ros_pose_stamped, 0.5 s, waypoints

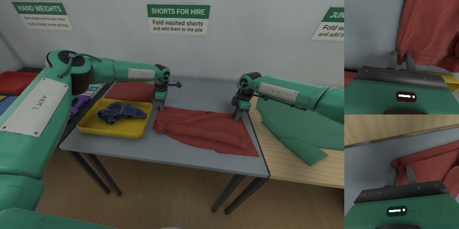R 724 -246 816, -5 0 -100, -100 -2 5, 27. L 736 158 817, -6 -1 -100, -100 -2 6, 24. Base. Head 9 43. Camera 137 12 1342, 72 11 -69, 15 -99 0
right_pose: {position: {x: 0.7243, y: -0.2459, z: 0.8157}, orientation: {x: 0.715, y: -0.699, z: -0.020, w: 0.017}}
right_gripper: {position: 0.0268}
left_pose: {position: {x: 0.7356, y: 0.1580, z: 0.8173}, orientation: {x: 0.713, y: -0.700, z: -0.019, w: 0.023}}
left_gripper: {position: 0.0239}
base: {forward: 0.0000, left: 0.0000, turn_left: 0.000}
head: {pan: 0.149, tilt: 0.753}

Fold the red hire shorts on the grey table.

right_pose: {position: {x: 0.7250, y: -0.2460, z: 0.8130}, orientation: {x: 0.714, y: -0.699, z: -0.024, w: 0.020}}
right_gripper: {position: 0.0124}
left_pose: {position: {x: 0.7352, y: 0.1584, z: 0.8141}, orientation: {x: 0.715, y: -0.699, z: -0.017, w: 0.018}}
left_gripper: {position: 0.0112}
base: {forward: -0.0002, left: 0.0000, turn_left: 0.000}
